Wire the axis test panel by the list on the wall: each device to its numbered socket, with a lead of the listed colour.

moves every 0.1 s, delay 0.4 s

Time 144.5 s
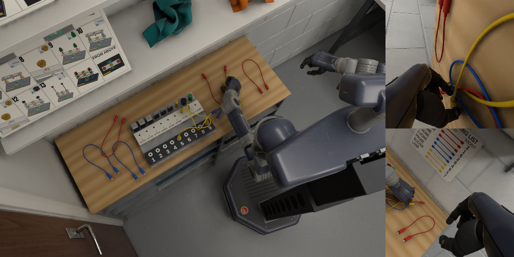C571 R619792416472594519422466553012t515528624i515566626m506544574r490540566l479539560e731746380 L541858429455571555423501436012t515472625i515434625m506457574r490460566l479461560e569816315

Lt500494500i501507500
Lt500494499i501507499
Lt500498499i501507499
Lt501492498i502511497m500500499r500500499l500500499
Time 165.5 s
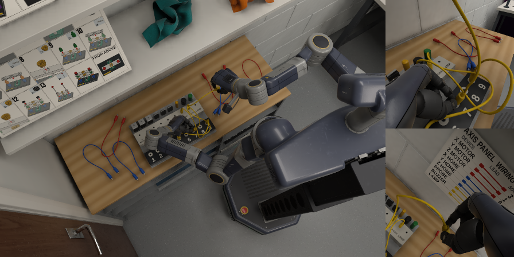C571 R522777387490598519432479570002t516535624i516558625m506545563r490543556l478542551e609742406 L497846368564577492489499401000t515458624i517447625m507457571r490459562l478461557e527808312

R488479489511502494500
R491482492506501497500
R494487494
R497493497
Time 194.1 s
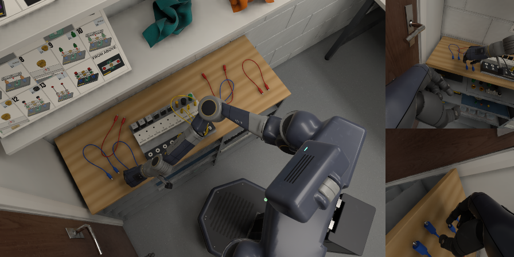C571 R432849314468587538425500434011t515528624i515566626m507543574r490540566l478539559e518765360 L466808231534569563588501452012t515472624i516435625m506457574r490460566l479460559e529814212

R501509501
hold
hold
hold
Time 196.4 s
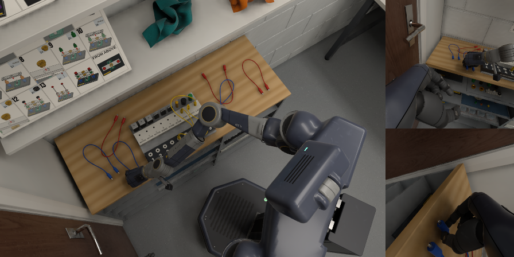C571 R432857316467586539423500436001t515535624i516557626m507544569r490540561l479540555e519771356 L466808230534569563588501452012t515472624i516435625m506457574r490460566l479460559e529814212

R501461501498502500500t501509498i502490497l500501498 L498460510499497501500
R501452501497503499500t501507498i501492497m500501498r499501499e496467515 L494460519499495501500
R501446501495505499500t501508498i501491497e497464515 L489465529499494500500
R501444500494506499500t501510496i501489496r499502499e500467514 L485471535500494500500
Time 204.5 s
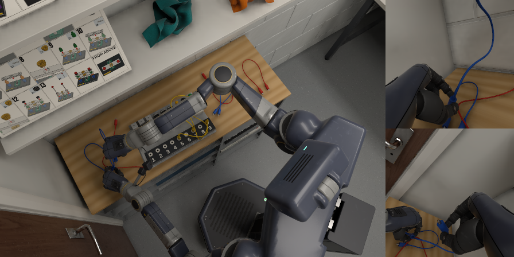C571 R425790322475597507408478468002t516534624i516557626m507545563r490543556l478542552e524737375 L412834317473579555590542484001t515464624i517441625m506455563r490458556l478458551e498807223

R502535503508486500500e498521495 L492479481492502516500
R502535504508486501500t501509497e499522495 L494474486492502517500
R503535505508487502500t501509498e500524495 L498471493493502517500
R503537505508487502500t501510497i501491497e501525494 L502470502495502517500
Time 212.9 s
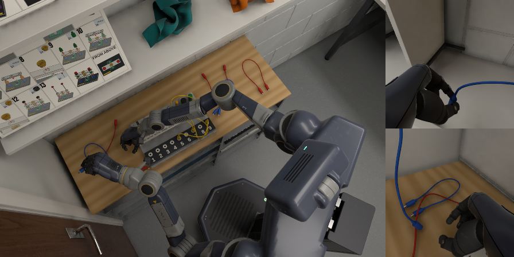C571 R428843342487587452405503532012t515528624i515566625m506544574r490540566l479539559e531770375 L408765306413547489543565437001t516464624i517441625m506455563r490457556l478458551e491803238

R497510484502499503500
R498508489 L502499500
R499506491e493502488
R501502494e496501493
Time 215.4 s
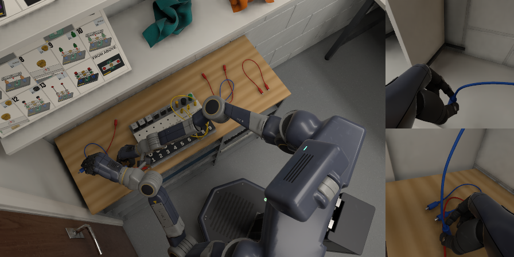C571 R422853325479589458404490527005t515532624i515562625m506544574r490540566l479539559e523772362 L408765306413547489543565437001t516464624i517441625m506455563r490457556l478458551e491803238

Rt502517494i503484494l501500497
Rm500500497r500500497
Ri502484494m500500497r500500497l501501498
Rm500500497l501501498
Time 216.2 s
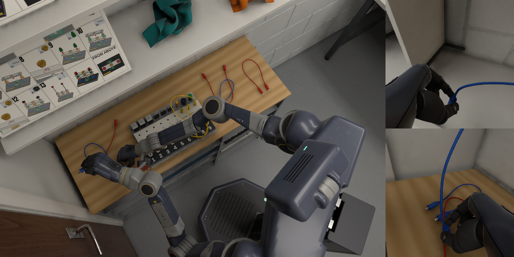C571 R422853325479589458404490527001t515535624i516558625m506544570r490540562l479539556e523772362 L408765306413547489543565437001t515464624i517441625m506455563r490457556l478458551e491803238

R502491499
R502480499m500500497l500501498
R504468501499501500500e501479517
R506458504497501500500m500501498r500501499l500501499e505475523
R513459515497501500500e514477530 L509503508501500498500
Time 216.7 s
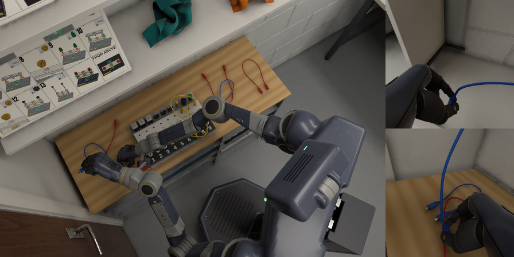C571 R422853325479589458404490527001t515535624i516558625m507544566r490540558l479540553e523772362 L408765306413547489543565437001t515464624i517441625m506455563r490457556l478458551e491803238

R523467529496501500500e525481537 L521510520502500495500t503483494i502515495
R530475539496502500500r499502499e531483538 L531515530504501492500
R532478542495502500500 L534517534506502489500
R532479542495501500500 L534517534507502486500
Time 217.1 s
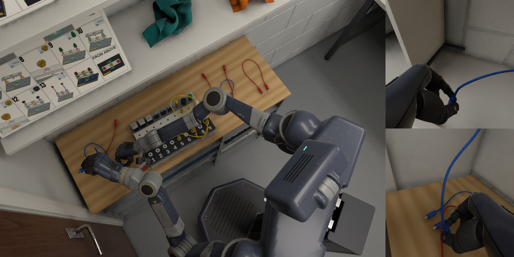C571 R422840326479588457405491528001t515535624i516558625m507545563r490541557l478541551e524764369 L408765305412547489543565437001t515464624i517441625m506455563r490457556l478458551e491803238

R531480542495501500500 L533518533507502484500
R531481541495502500500e545506523 L531517531508503483500
R531481541495502500500e546511518 L529516529509503483500
R530481541495501500500e546515513 L527515527509503483500
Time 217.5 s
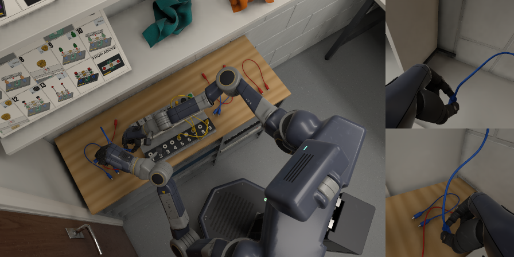C571 R433828341477585453406492532002t515535624i516558625m507545563r490543556l478542551e537757385 L419772317418557493549563440001t516464624i516441625m506455563r490457556l478458551e493804244

R530482542495501500500e543516508 L526515526509503484500
R530482542495502500500e540515504 L525516525509503484500
R530482542495502501500e536512502 L525516525509503484500
R530482542495502501500e531508501 L524516524509503484500
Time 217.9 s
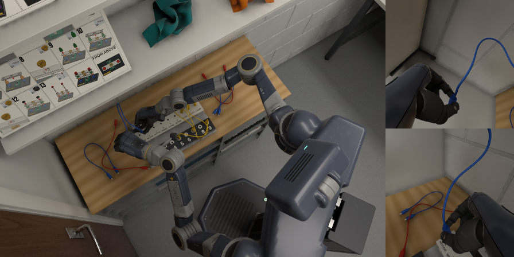C571 R446820360475582448407494535002t515535624i516558625m507545563r490543556l478542551e556757395 L433780332435576504562556445001t516464624i516441625m506455563r490457556l478458551e494802252

R530482542495502500500e526505500 L524516524509503484500
R529482542495502500500e522503499 L523516523510502484500
R529482542496501501500e518502499 L523517523510502484500
R530483542496501501500e515500499 L523518523510503484500
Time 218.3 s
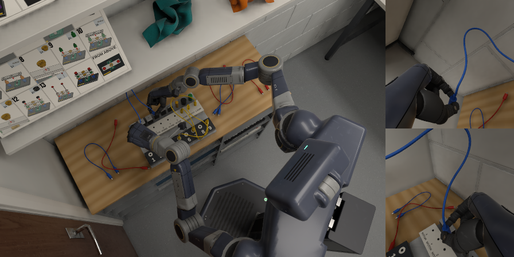C571 R459812379473577442408496538002t515535624i516558625m507545563r490543556l478542551e575763398 L445788344456588518572547449001t516464624i516441625m506455563r490457556l478458551e496801258

R530483542496501500500e510497500 L523519524510503484500
R528483540497501500500e506495501 L522521524510503485500
R526484537e502493502 L522523524510503485500
R518488525499501500500 L520528523511503485500
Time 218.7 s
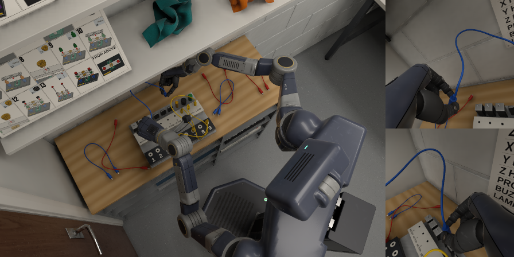C571 R472804398471573438409498541002t515535624i516558625m507545563r490543556l478542551e586764398 L456796356478592532581535452001t516464624i516441625m506455563r490457556l478458551e499802262

R508494510 L516534521511503485500
L513541519511503485500
L510545518511502485500
L509546517510502487500
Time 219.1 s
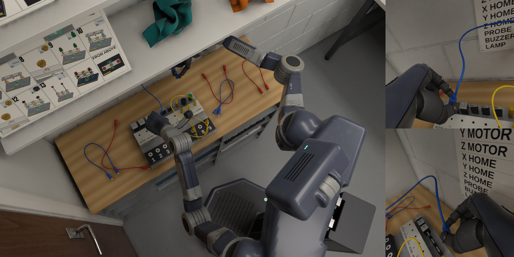C571 R484797416469570435409499542002t515535624i516558625m507545563r490543556l478542551e590762398 L466805368502589545585522453001t516464624i516441625m506455563r490457556l478458551e503803263

L509544517509502489500
L508538514507501492500
L506529510504500496500
R501499498 L504517506502500499500
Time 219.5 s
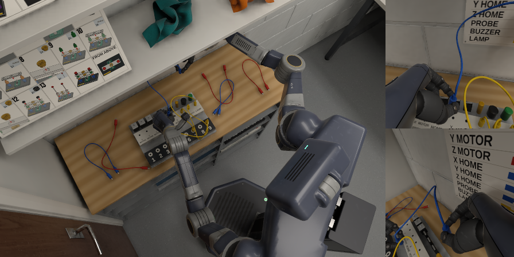C571 R486796419469569435410500543002t515535624i516558625m507545563r490543556l478542551e591762398 L473822378524578558587510452001t516464624i516441625m506455563r490457556l478458551e507806262

L501507501
hold
hold
hold
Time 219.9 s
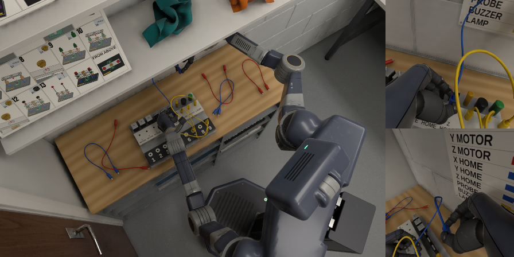C571 R486796419469569435410500543002t515535624i516558625m507545563r490543556l478542551e591762398 L477839385534568565587503451001t516464624i516441625m506455563r490457556l478458551e508805263

L501499499t502484494i502517494
hold
R499500498
hold
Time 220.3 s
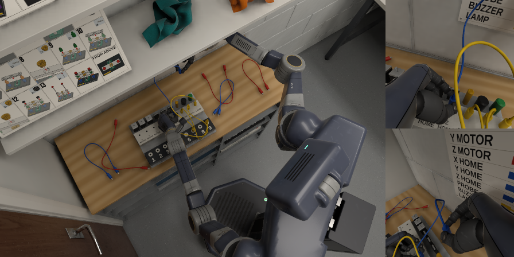C571 R486796418469569435410500543002t515535624i516558625m507545563r490543556l478542551e591762398 L477841385534568565587504451001t516464624i516441625m506455563r490457556l478458551e508805264

hold
hold
L502501498502501503500
L503503497504501506500
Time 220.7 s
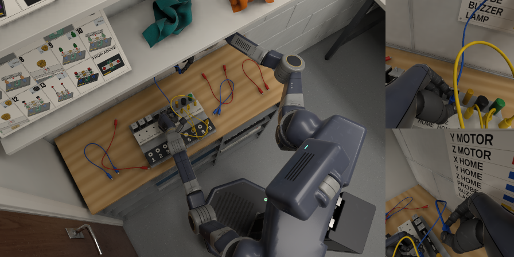C571 R486796418469569435410500543002t515535624i516558625m507545563r490543556l478542551e590762398 L477841385534568565587504451001t516464624i516441626m506455563r490457556l478458551e508805264

L502505497504500505500
L501504498
L501506498
L501507498
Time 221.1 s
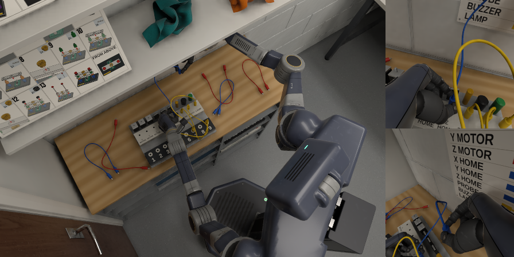C571 R486797418469569435410500543002t515535624i516558625m507545563r490543556l478542551e590762398 L478841385532568566586507450001t516464624i516441626m506455563r490457556l478458551e508805264

L501506498
L501504497t500485494
hold
hold
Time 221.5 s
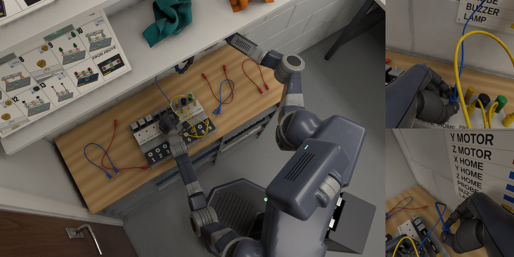C571 R486796418469569435410500543002t515535624i516558625m507545563r490543556l478542551e590762398 L478843385530567568586511451001t517464624i516441626m506455563r490457556l478458551e510806262

L502506498t500482494i504520492
L502510497t500478491i504524489
L502512496t500477491i504525489
L501513496
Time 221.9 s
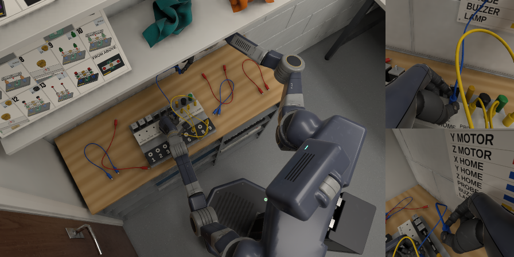C571 R486796418469569435410500543002t515535624i516558625m507545563r490543556l478542551e590762398 L478844385530566568586512451001t517464624i516441626m506455563r490457556l478458551e510806262

L501512497
hold
L501505498
L501500499
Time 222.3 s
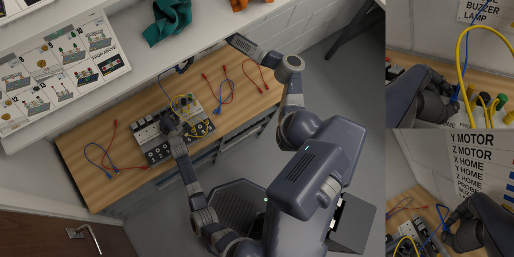C571 R486796418469569435410500543002t515535624i516558625m507545563r490543556l478542551e590762398 L478845385530566569586512451000t518464624i518441625m506455563r490457556l478458551e510806262

hold
hold
hold
Lt499480492i504521491
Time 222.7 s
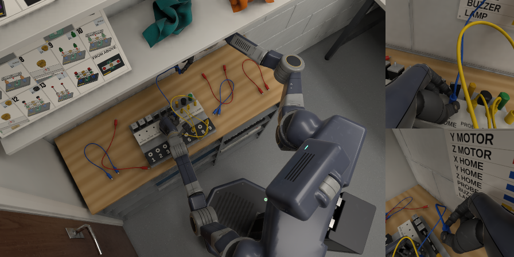C571 R486797418469569435410500543002t515535624i516558625m507545563r490543556l478542551e590762398 L478846385530566568586512451000t518463624i516441625m506455563r490457556l478458551e509806263

Lt499492497i501509497
Lt500501500i499500500
Lt500502500i499498500
Lt500503500i500497500
Lt500503500
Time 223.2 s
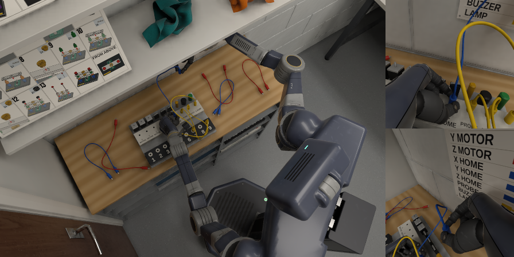C571 R486796418469569435410500543002t515535624i516558625m507545563r490543556l478542551e590762398 L478846385530567568586511451000t518463624i516441625m506455563r490457556l478458551e510806263

Li499498500
Lt499502500i499499500m500500502r500501502l500501501
Rt501516495 Lm500502504l500501504
L500494499499498498500t498501500m500501507r500502506l500501503
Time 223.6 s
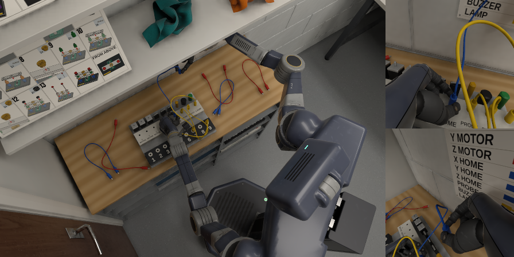C571 R486796418469569435410500543002t515535624i516558625m507545563r490543556l478542551e590762398 L478847385530567568586511451004t518466624i516438626m507455563r490457556l478458551e510806263

L500490499498495495500m500500504r500501504l501501505
L500488500498494493500m500500503e503499504
L500489499498494493500m500500502r500500502l500500503
L499492498498496496500t499501501r500500502l500500502
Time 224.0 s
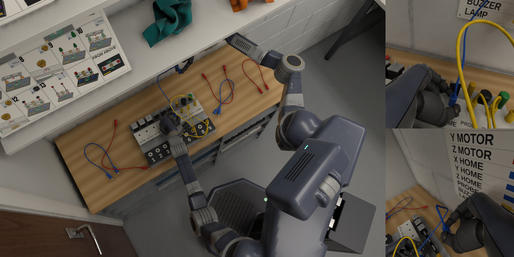C571 R486796418469569435410500543002t515535624i516558625m507545563r490543556l478542551e590762398 L478846385530567568586511451007t517469624i515436626m507457566r490458558l478459553e510806263

L501497498499498498500m500500502r500500502
Lt499501500m500500502r500500502l501500501
L501499499m500500502r500500502l501500501
Lt500501500i500499500m499500502
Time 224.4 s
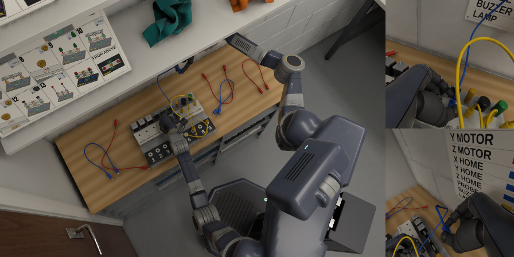C571 R486796418469569435410500543002t515535624i516558625m507545563r490543556l478542551e590762398 L477842385531566568591501458007t516469624i515436626m507457570r490459562l478460557e512806264

Lt500502500i500498500m499500502r500500501
Ll500501501
hold
R501499497
R504501483 L499493496
R508505465 L498485493500501500500
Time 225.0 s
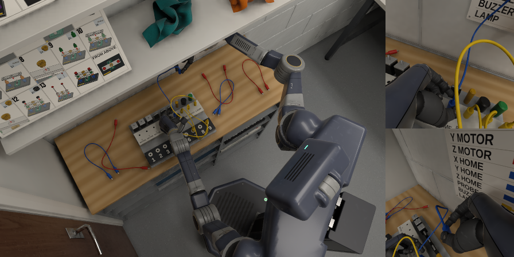C571 R486796418469569435410500543002t515535624i516558625m507545563r490543556l478542551e590762398 L478842385531567568591500459010t515471625i515435626m506457573r490459565l479460559e512806264

R510506452e529506492 L497477490500503501500
R511507446e529505491 L496472488500505501500
R510508445e526505490 L493469484500507500500
R509510446499501501500e522504491 L490469479499509500500
R507511446 L487474472499511500500
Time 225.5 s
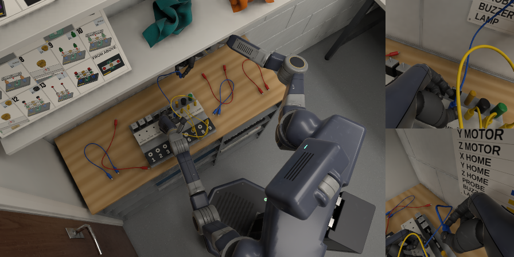C571 R487798412469569435410500543002t515535624i516558625m507545563r490543556l478542551e596764397 L477839384531567568591499459011t515472624i515435626m506457574r490459566l478461560e512807263

R506512446 L486481467500512500500
R504514446500500500500 L485485463500513500500
R500517447e497492504 L484487462499513501500
R491521454 L483488462500513501500
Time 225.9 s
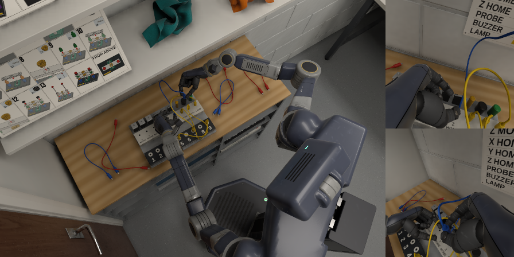C571 R491802389468569435410499544002t515535624i516558625m507545563r490543556l478542551e608765393 L474826377537567564587500450011t515472624i515435626m506457574r490459566l478461560e508807259

R480527464500501501500 L483489462500513500500
R471532476 L483490462499512500500
R466535488e457519504 L484490462499512501500
R472539495e465524498 L484490462500511500500
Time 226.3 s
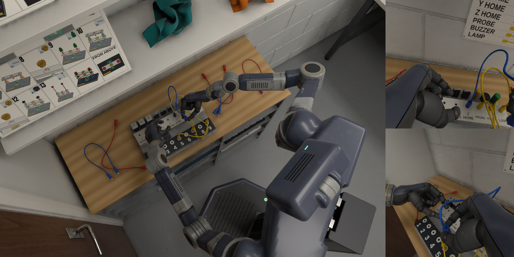C571 R492808366467568435410499545002t515535624i516558625m507545563r490543556l478542551e610764392 L468820362547568556576500435011t515472624i515435626m506457574r490459566l478461560e504808252

R483542498500501500500e478528491 L484490462500510500500
R493538500t502517494i503483494e491530486 L486492464499507500500
R499530500e499529484 L488492468499504500500
R501518500e501519489 L493495479500502500500
